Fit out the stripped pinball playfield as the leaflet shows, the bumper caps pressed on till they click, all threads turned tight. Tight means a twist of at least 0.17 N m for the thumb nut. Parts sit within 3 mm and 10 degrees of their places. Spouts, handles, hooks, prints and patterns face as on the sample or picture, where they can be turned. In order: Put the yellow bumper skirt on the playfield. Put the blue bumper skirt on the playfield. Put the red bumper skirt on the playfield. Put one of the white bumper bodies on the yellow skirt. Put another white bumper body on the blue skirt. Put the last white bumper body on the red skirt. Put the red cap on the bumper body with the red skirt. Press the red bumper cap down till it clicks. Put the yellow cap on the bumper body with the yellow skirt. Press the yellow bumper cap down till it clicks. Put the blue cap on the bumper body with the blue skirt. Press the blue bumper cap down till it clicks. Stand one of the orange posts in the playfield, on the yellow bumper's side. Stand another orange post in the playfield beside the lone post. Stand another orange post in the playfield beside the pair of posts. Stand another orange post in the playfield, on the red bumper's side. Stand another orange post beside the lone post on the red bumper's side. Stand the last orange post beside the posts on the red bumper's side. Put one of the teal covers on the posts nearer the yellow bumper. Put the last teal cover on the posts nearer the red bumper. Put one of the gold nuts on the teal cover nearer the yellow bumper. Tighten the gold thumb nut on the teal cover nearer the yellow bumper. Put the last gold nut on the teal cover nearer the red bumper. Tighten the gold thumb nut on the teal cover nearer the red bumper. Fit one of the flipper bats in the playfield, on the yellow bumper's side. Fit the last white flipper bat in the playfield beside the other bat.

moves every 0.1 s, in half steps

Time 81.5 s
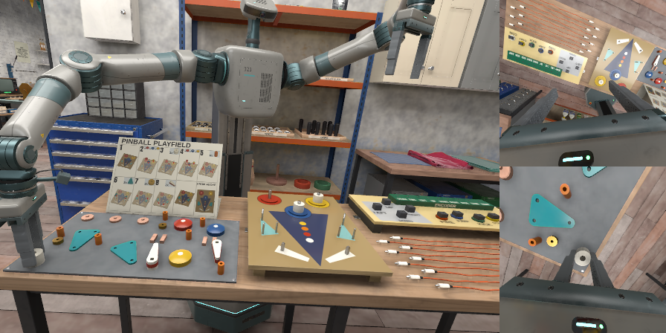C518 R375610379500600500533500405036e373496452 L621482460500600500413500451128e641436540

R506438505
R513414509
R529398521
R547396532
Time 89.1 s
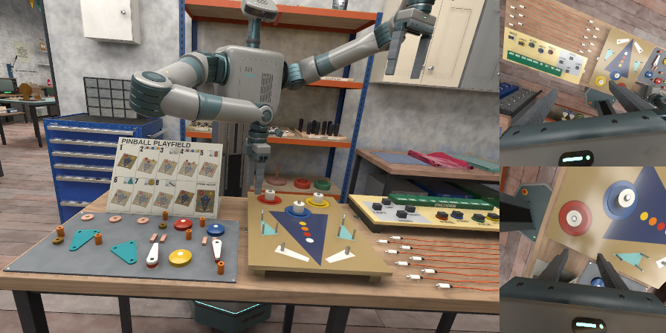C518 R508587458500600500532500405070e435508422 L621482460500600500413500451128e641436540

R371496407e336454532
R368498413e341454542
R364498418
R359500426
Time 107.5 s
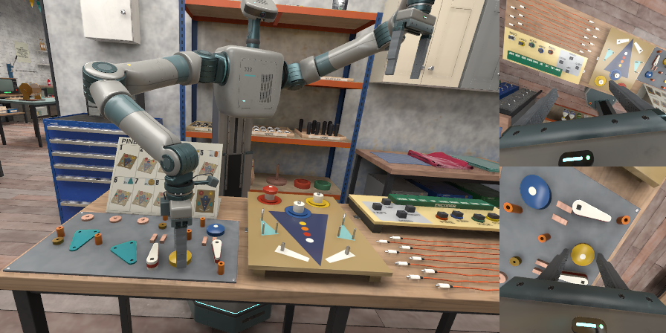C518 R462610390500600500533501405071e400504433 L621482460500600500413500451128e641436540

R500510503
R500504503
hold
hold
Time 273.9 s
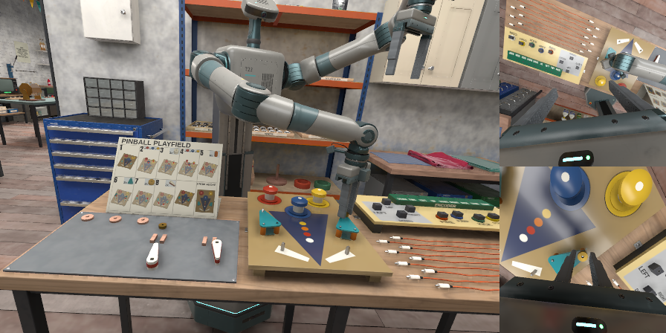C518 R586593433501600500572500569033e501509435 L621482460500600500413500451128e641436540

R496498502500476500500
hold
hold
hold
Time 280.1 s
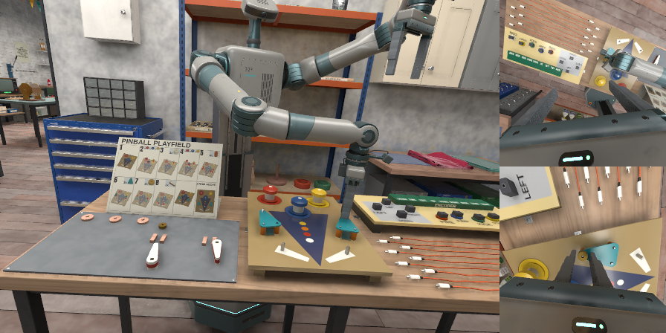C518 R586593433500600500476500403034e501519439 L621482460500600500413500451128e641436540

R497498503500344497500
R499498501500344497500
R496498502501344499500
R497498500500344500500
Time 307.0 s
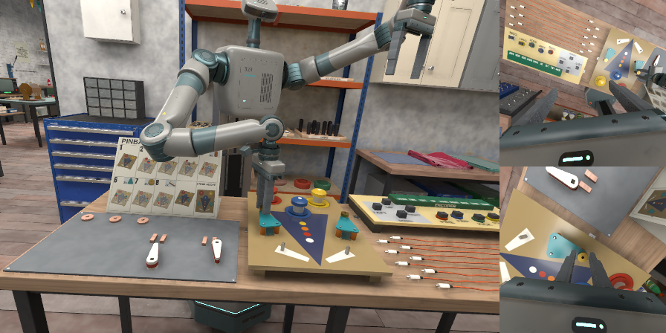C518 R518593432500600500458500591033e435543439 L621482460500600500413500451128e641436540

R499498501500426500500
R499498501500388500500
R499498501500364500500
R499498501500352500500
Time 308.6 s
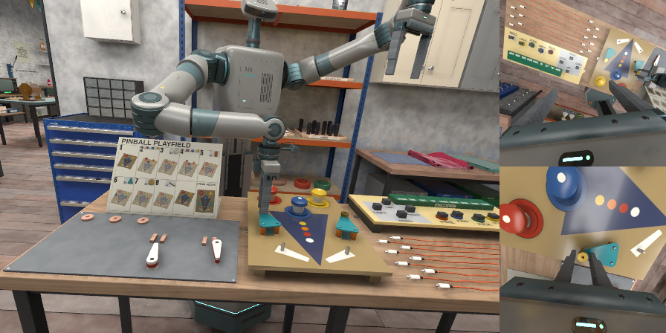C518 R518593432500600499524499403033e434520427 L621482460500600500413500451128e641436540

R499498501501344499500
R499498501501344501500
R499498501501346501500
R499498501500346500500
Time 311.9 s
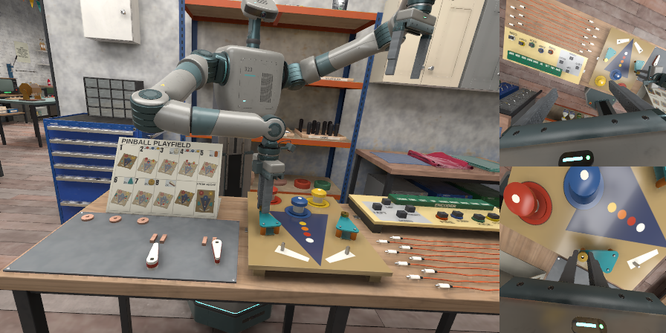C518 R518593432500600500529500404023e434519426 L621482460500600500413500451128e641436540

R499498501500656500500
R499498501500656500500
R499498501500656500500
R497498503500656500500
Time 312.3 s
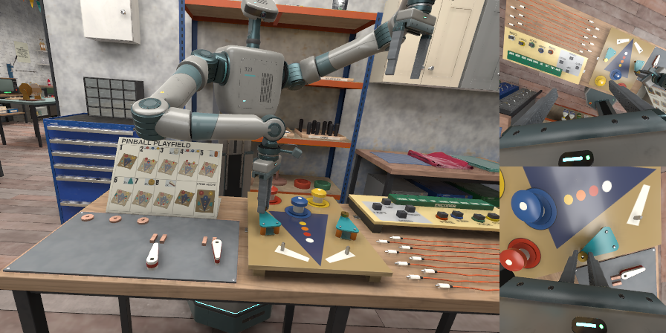C518 R518593432500600500459500409023e433525429 L621482460500600500413500451128e641436540

R497498503500656500500e505534515
R497498503500656500500
R497498503500656500500
R497498503500656500500
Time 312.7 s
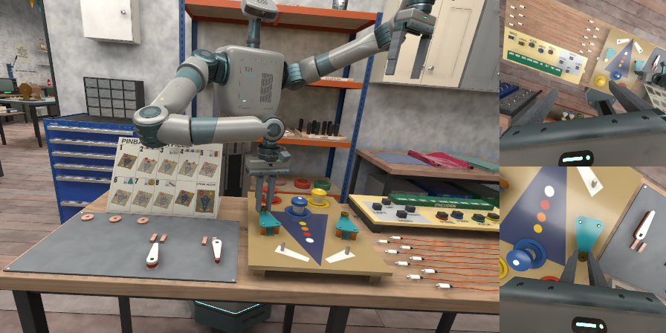C518 R518593432500600500402500479023e433530431 L621482460500600500413500451128e641436540

R497498503500656500500
R497498503500656500500
R499498501500654500500
R499498501500646500500
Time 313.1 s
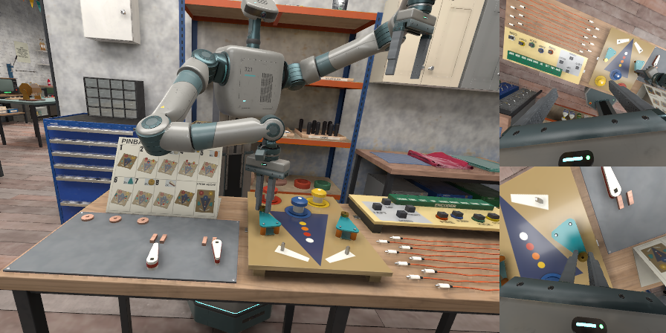C518 R518593432500600500413500549023e434537435 L621482460500600500413500451128e641436540

R499498501501630501500
R499498501500592500500
hold
hold
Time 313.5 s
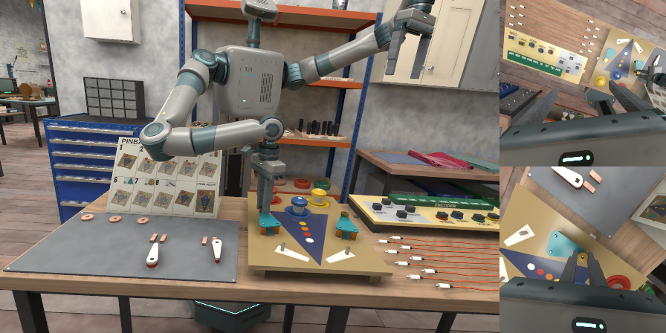C518 R518593432500600500454500589023e435543438 L621482460500600500413500451128e641436540

R499496501500508500500
hold
hold
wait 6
R499494501500500500510
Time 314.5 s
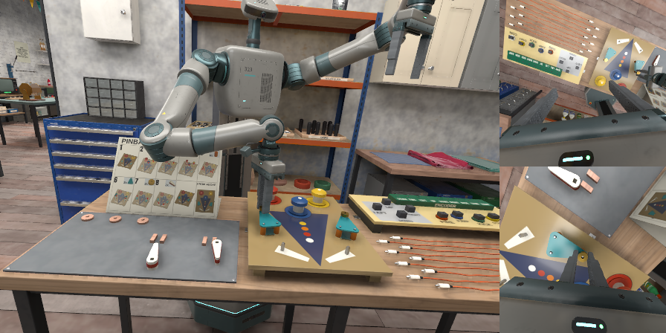C518 R518593432500600500456500590023e435543439 L621482460500600500413500451128e641436540

hold
hold
hold
R499500501500480500500
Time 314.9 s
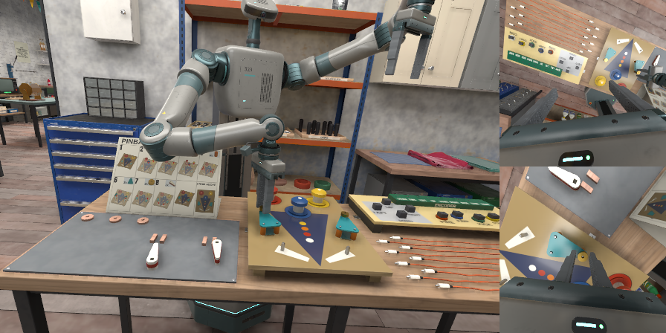C518 R518593432500600500456500590033e435543438 L621482460500600500413500451128e641436540

R499500501500444500500
R499498501500406500500
R499498501500376500500
R499498501500358500500
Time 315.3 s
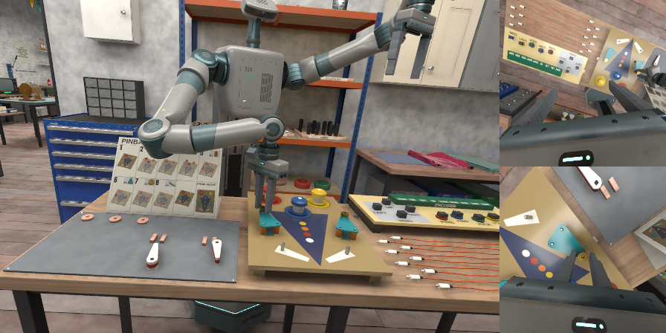C518 R518593432500600500425500567033e434539436 L621482460500600500413500451128e641436540

R500498503500348500500
R499498501500346500500e496450472
R497498503500344500500
R499498501501344499500
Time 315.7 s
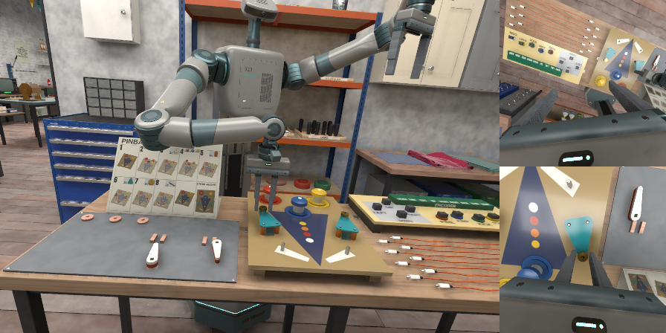C518 R518593432499600500400499492033e434532432 L621482460500600500413500451128e641436540

R500498503501344499500
R499498501501344499500
R499498501500344500500
R499498501501344499500
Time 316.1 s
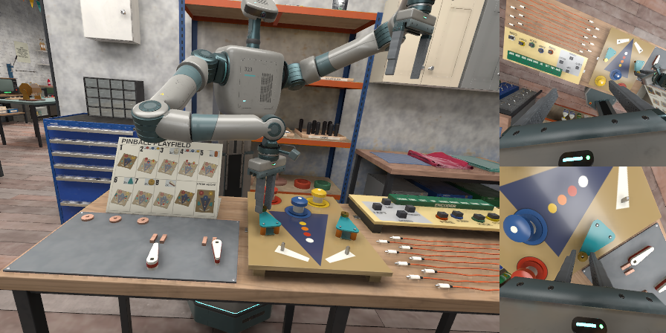C518 R518593432500600500439500421033e433526429 L621482460500600500413500451128e641436540

R499498501500344500500
R499498501501346499500
R500496503501344499500
R500498503501344499500
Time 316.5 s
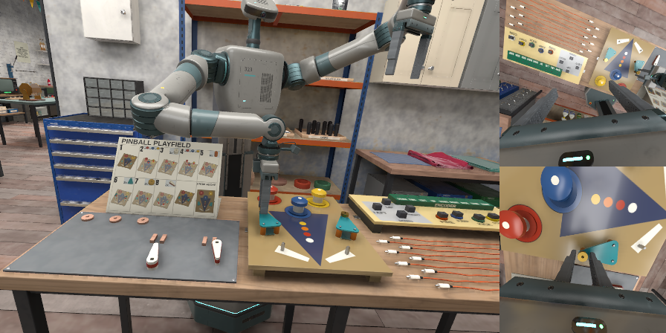C518 R518593432500600500507500400033e433520427 L621482460500600500413500451128e641436540

R499498501500344500500e506460484
R499498501500344500500
R499498501500344500500
R499498501500344500500
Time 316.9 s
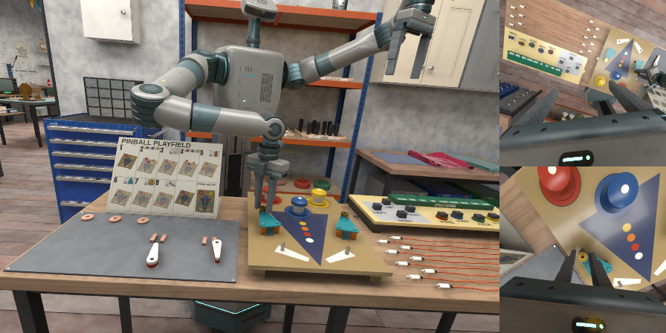C518 R518593432500600500578500438033e434515425 L621482460500600500413500451128e641436540

R499498501501344499500
R499498501501344499500
R499498501501344499500
R499498501500350500500
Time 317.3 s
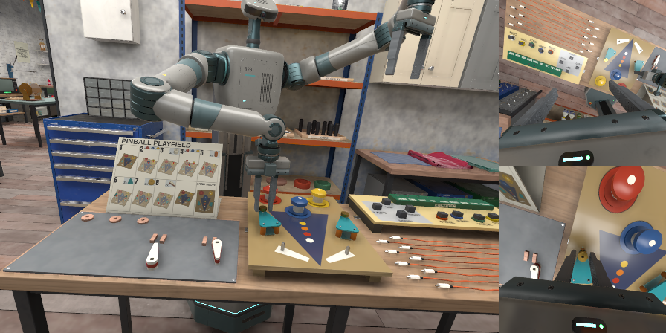C518 R518593432500600501597500526033e435510423 L621482460500600500413500451128e641436540

R499498501500358500500
R499496501500386500500
R499498501500426500500
hold
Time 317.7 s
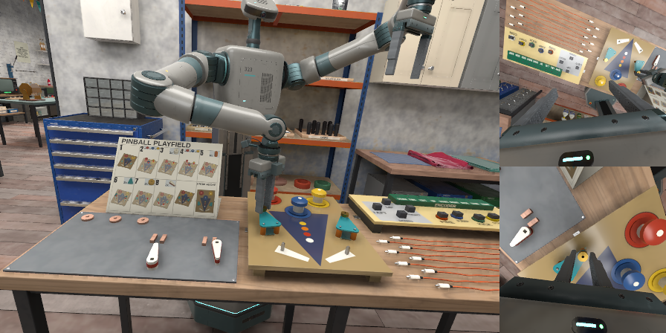C518 R518593432500600501564500577033e436507422 L621482460500600500413500451128e641436540

hold
hold
hold
hold
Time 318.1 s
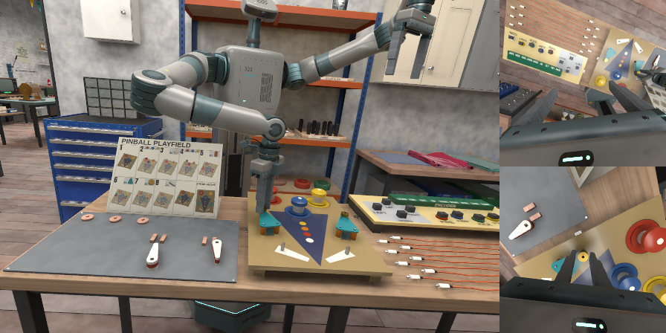C518 R518593432500600501556500583033e436507422 L621482460500600500413500451128e641436540

R500498503500500500467
hold
hold
hold
R499498501500520500500
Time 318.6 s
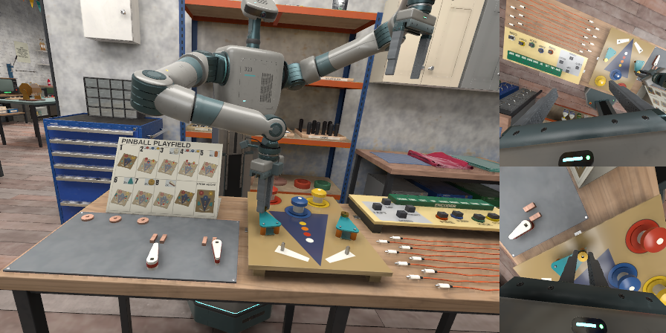C518 R518593432500600501556500583024e436507422 L621482460500600500413500451128e641436540

R499498501500558500500e499506501
R499498501500596500500
R499498501500626500500
R499498501500642500500
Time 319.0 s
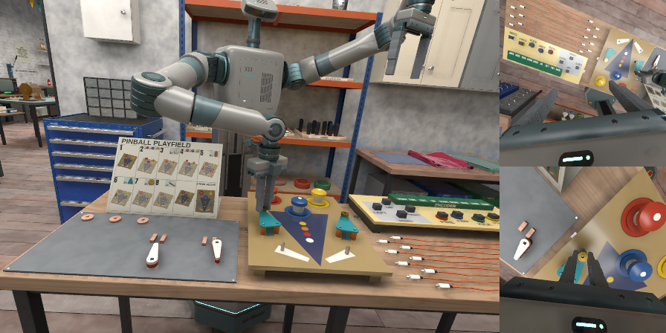C518 R518593432500600501584500555024e435508423 L621482460500600500413500451128e641436540

R499498501500650500500
R499498501499654501500
R499498501499656501500
R499498501499656501500
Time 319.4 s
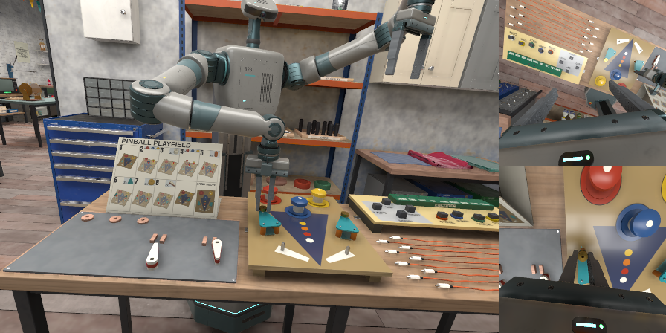C518 R518593432500600501598500478024e434513424 L621482460500600500413500451128e641436540

R499498501499656501500e500528508
R499498501500656500500
R499498501500656500500
R499498501501656501500
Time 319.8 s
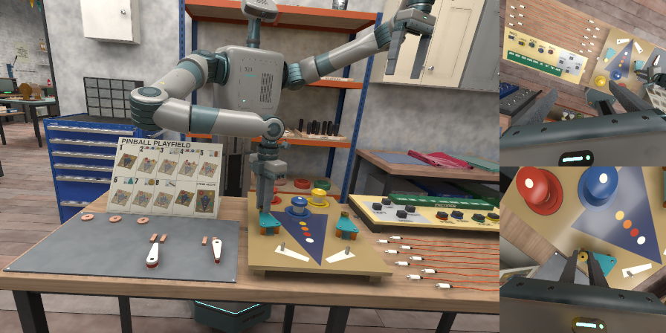C518 R518593432501600500549500413024e433518426 L621482460500600500413500451128e641436540

R499498501501656501500
R499496501501656501500
R499496501501656501500
R499496501501656501500
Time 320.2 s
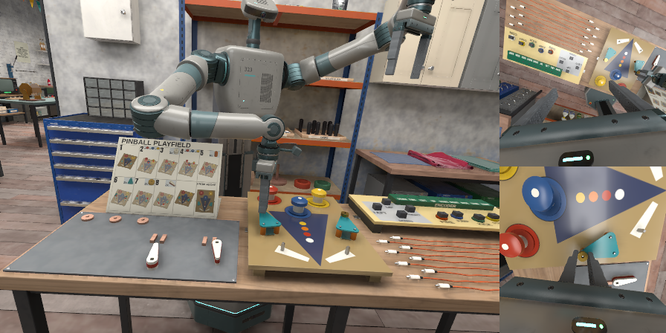C518 R518593432500600500469500405024e433524428 L621482460500600500413500451128e641436540

R499496501501656501500
R499496501501656501500
R499496501501656501500e506534517
R499496501500656500500
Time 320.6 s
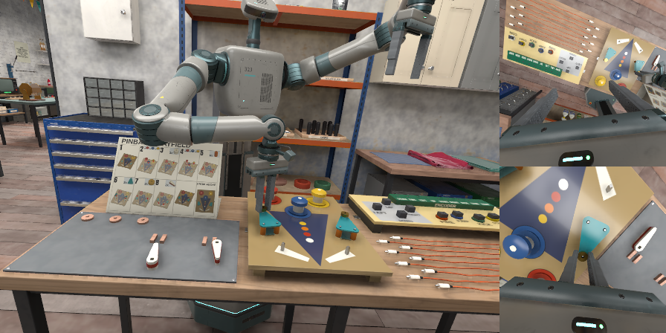C518 R518593432500600500409500458024e433530431 L621482460500600500413500451128e641436540

R499496501500656500500
R499496501500656500500
R499496501500656500500
R499496501500652500500
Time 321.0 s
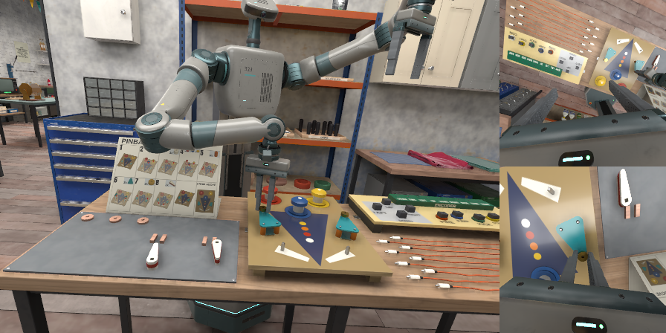C518 R518593432499600500408500539024e434536434 L621482460500600500413500451128e641436540

R499496501500644500500
R499496501500616500500
R499496501500574500500
R499496501500538500500
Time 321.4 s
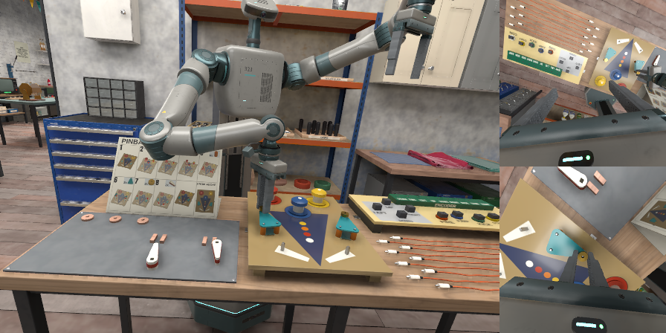C518 R518593432499600500451500587024e435542438 L621482460500600500413500451128e641436540

hold
hold
hold
hold
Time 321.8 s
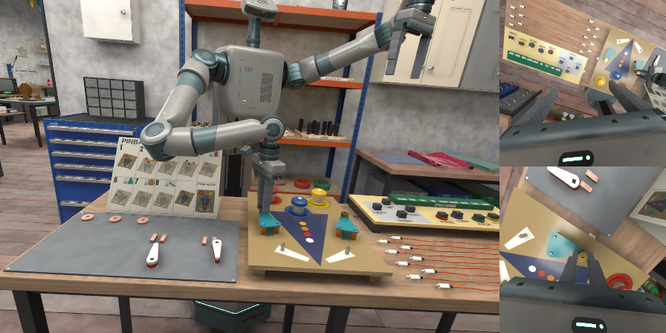C518 R518593432499600500457500590024e435543438 L621482460500600500413500451128e641436540

R499496501500500500510
hold
hold
hold
R497498503500480500500
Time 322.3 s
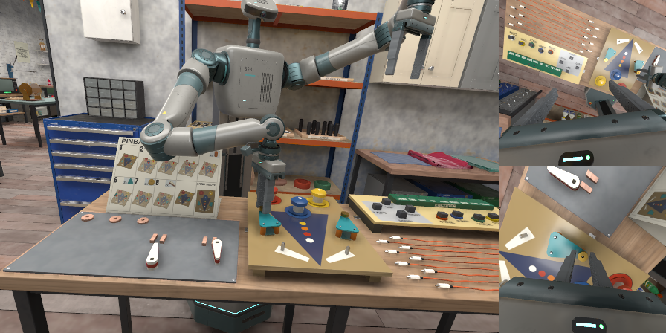C518 R518593432499600500457500590034e435542438 L621482460500600500413500451128e641436540

R499498501501444499500
R499498501501404499500
R499498501501374499500e493456472
R497498503500358500500
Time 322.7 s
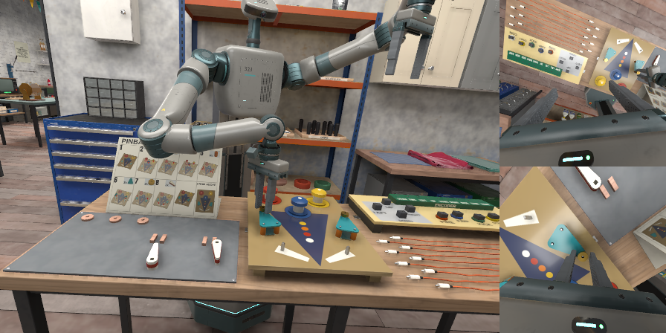C518 R518593432500600501426499567034e434539436 L621482460500600500413500451128e641436540

R499498501500350500500
R499498501501346499500
R499498501501346499500
R499498501501344499500
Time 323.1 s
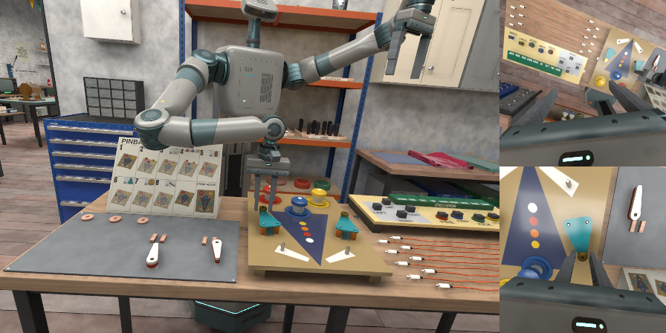C518 R518593432499600501400499493034e434532432 L621482460500600500413500451128e641436540

R500498503501344499500
R499498501501344499500
R497498503501344499500
R499498501501344499500
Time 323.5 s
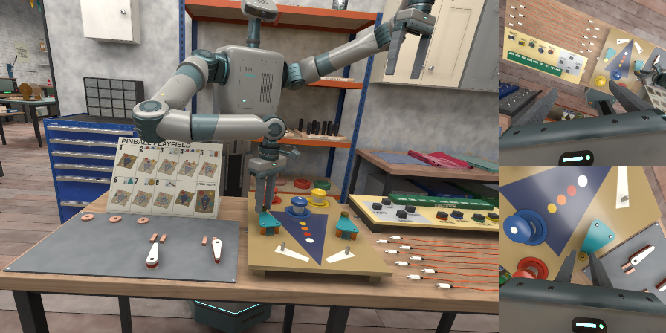C518 R518593432499600501430500428034e433526429 L621482460500600500413500451128e641436540

R499498501500344500500
R499498501500344500500e508460483
R499498501500344500500
R499498501501344499500
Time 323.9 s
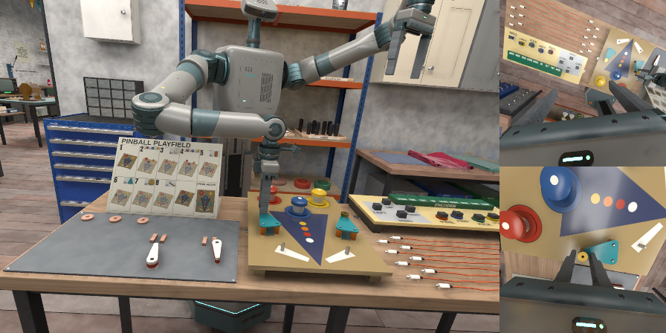C518 R518593432499600500516500401034e434520427 L621482460500600500413500451128e641436540

R499498501503344500500
R499498501503344500500
R499498501500344500500
R499496501501346499500
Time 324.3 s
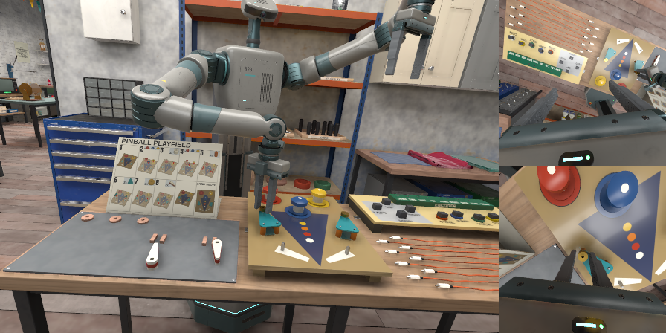C518 R518593432499600500584501445034e434515425 L621482460500600500413500451128e641436540

R499498501501346499500
R499498501501344499500
R500498503500344500500e511466488
R500498503500348500500
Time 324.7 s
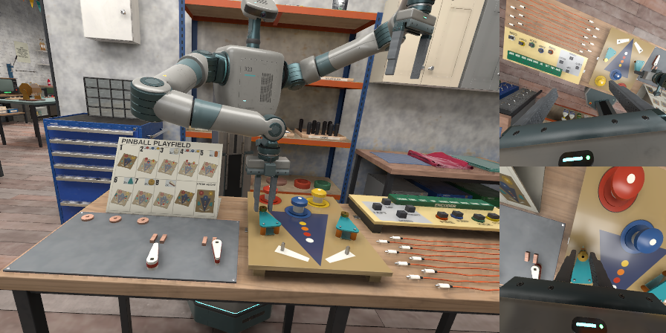C518 R518593432500600500597500525034e435510423 L621482460500600500413500451128e641436540

R500498503500358500500
R499498501500386500500
R499498501500426500500
hold
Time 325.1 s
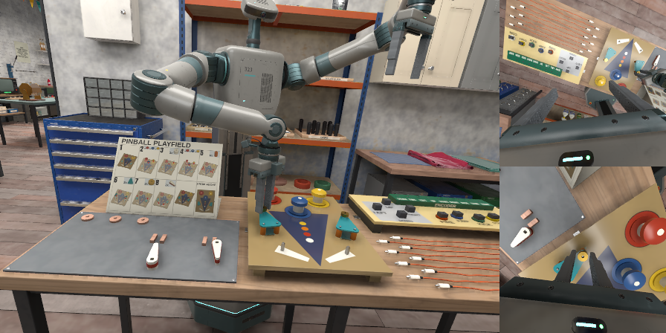C518 R518593432500600500565500576034e436506422 L621482460500600500413500451128e641436540

hold
hold
hold
hold
R499498501500500500466
